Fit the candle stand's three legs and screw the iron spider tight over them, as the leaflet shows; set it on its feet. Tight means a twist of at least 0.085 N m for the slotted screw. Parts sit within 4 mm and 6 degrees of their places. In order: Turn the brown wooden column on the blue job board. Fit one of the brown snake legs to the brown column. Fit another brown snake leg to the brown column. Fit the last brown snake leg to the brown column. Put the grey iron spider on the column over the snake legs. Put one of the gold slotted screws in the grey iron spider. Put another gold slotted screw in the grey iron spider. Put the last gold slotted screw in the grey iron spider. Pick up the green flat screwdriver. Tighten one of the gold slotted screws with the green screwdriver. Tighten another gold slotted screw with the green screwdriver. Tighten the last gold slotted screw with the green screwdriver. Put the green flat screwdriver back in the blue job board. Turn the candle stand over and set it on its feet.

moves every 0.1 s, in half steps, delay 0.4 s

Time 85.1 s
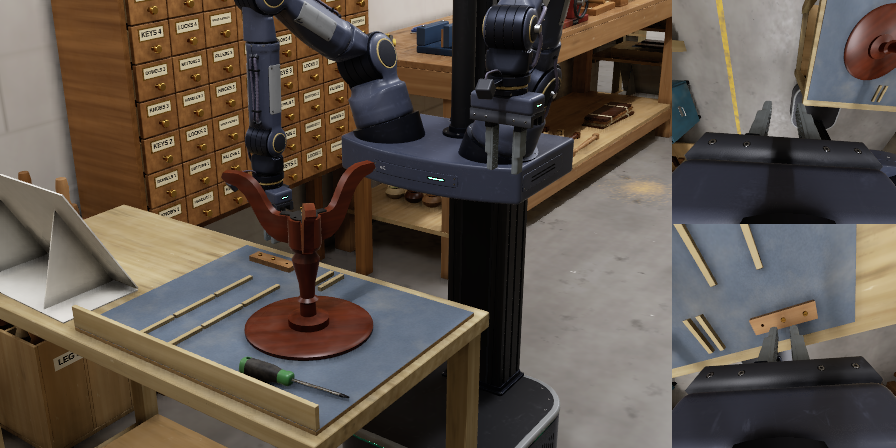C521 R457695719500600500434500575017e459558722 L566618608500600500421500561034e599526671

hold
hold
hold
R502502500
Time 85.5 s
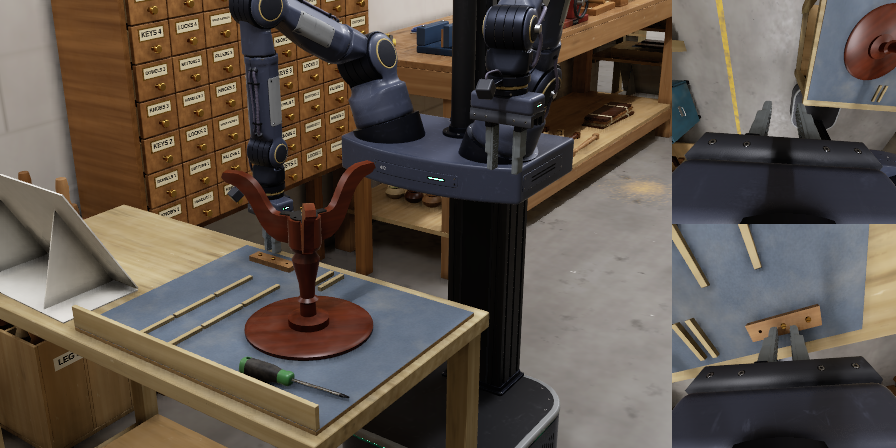C521 R457700719500600499434500575017e457563719 L566618608500600500421500561034e599526671

R502506500
R500510500
R500514502502500498500
R500518500
R500518500
R500512502
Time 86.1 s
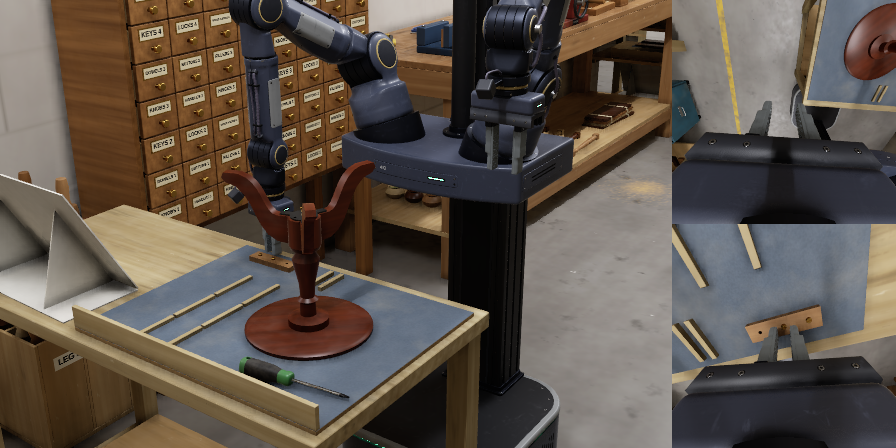C521 R457701719500600500434500575017e457564719 L566618608500600500421500561034e599526671

R500506502
R500502500
hold
R500502500500502500483
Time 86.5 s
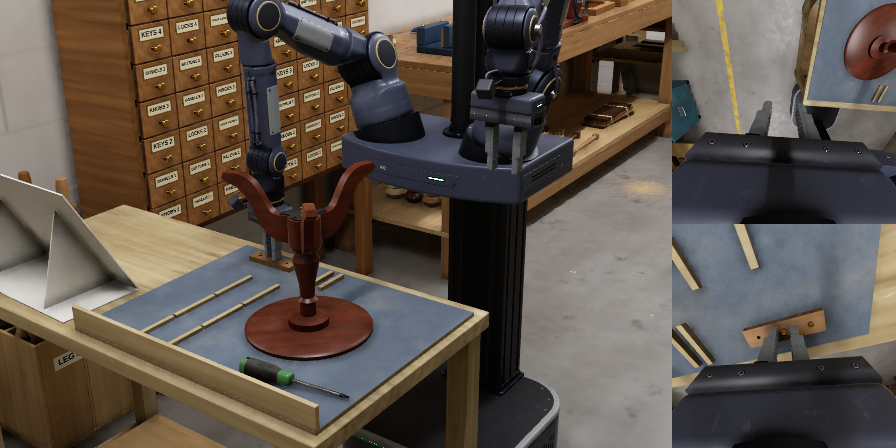C521 R457705719501600501434500575017e456567717 L566618608500600500421500561034e599526671

hold
hold
hold
hold
hold
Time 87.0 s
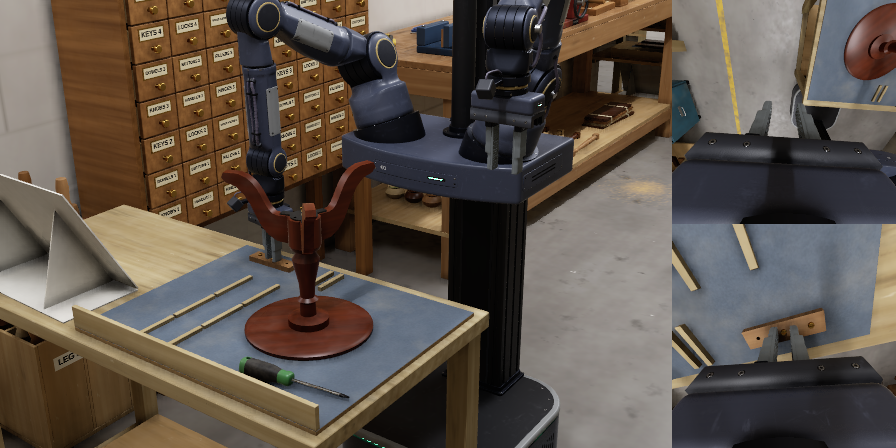C521 R457705719501600501434500575017e456568717 L566618608500600500421500561034e599526671

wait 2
R500486502
R500466502500498500500
R502446502500488500500
R502432502500472500500
R500412502500448500500
